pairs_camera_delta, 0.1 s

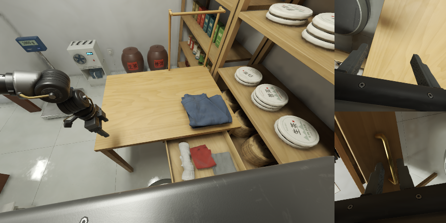R 254 446 636, -12 -35 93, 9 93 36, 25. L -307 78 612, 13 54 83, -31 -77 55, 81. Base. Head -9 54. Camera 1503, 0 -58 -81

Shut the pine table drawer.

R: position x=-1 y=-2 z=+6 rotation rx=+0.2 ry=+0.1 rz=+0.2 | L: position x=+0 y=+0 z=+0 | base forward=+0 left=+0 turn_left=+0.0 | head pan=-0.1 tilt=+0.0
